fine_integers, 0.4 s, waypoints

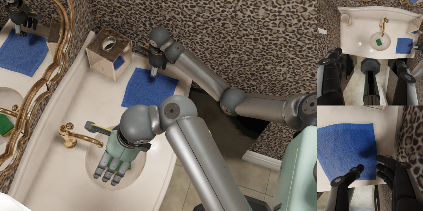R 631 -448 935, 0 1 -100, 0 -100 -1, 29, tips 0 -24 145, 23 23 147, 0 23 147, -23 23 147. L 578 80 1426, 26 0 -97, 0 -100 0, 126, tips 0 76 145, 23 -74 147, 0 -74 147, -23 -74 147. Camera 423 346 2349, 10 -41 -91, -95 -31 4
63060,-44789,93541,-31321,-78,43,2910,0,-2398,14508,2303,2274,14651,0,2282,14678,-2303,2308,14694,57815,8006,142588,31106,-41,4065,12610,0,7574,14486,2303,-7405,14655,0,-7405,14655,-2303,-7405,14655

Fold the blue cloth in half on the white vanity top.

63335,-44256,89131,-31315,-218,42,2995,0,-2424,14538,2303,2264,14658,0,2320,14688,-2303,2346,14703,57833,7971,142574,31113,-40,4058,12610,0,7574,14486,2303,-7405,14655,0,-7405,14655,-2303,-7405,14655
